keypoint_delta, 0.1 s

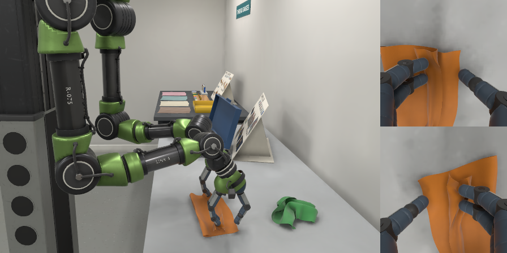R 113 502 893, -3 100 -1, -100 -3 -4, 39, tips 0 -29 145, 12 28 146, -12 27 146. L 94 502 1084, -3 100 0, 99 3 9, 39, tips 0 28 145, 12 -28 147, -12 -28 146. Base. Camera 1351, 0 24 97, 100 -1 0

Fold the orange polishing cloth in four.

R498500500495499500504499500t500500500i500500500m500501500 L498500499504499500495499500t500500500i500499500m500500500 B500500500
